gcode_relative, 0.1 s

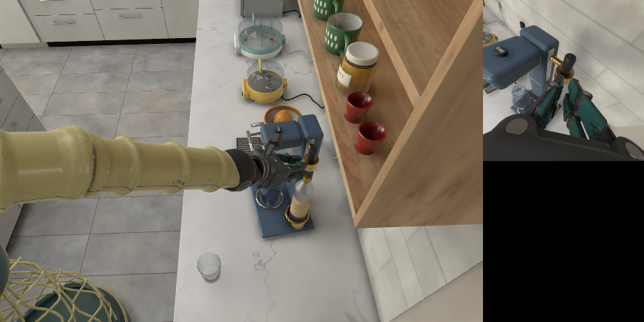R 840 -560 380, 78 -15 -61, -19 -98 0, 12. Camera 385 -812 1082, 43 42 -80, 68 -73 -1

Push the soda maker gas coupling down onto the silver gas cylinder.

G91 G1 X7.8 Y0.7 Z21.5 A0.1 B-0.1 C-0.8 S0.0
